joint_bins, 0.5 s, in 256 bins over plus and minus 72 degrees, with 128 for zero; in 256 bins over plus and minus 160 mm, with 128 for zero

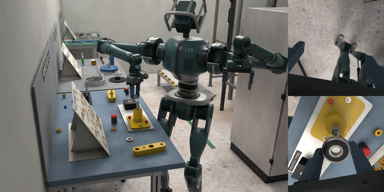R joints 103 47 -102 125 -84 84 -13, 359 -160 1031, 0 -1 -100, 100 -1 0, 48. L joints 116 87 -86 120 -73 115 -123, 311 390 1168, 0 0 -100, 34 -94 0, 110. Torso joints 452. Base. Camera 1668 674 1608, -81 -48 -35, -51 86 0

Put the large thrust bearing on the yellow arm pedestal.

129 121 129 124 130 128 131 88 128 128 128 128 128 128 128 255 127 128 128 128
